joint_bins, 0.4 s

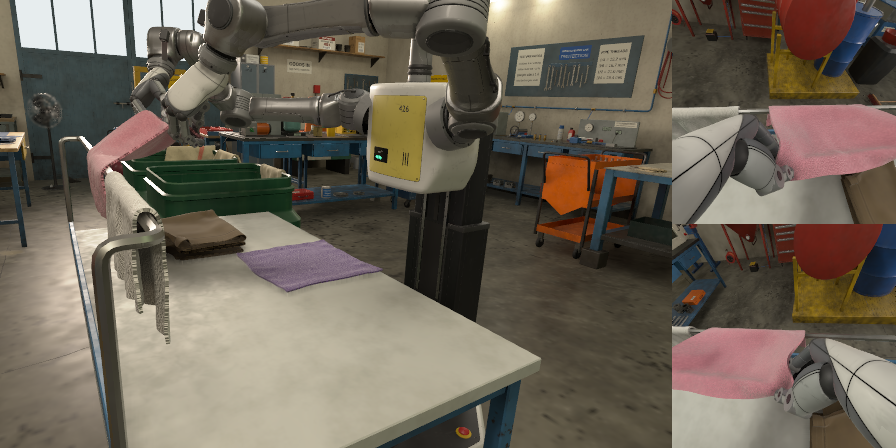R joints 69 57 -35 99 91 -88 79, 681 -185 1172, -30 60 -74, 88 -11 -45, 0, tips 19 50 132, 25 60 135, 7 59 134, -11 55 131. L joints 104 59 -87 100 108 -55 87, 680 60 1172, -30 -61 -73, -89 -11 45, 0, tips 18 -48 132, 19 -62 135, 7 -61 135, -11 -56 132. Torso joints 719. Base. Camera 919 934 1236, -53 -81 -26, -84 54 4

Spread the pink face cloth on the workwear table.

127 130 129 133 129 128 131 0 128 128 128 128 128 128 128 128 128 128 128 128 129 130 128 133 127 129 131 0 128 128 128 128 128 128 128 128 128 128 128 128 128 115 128 128
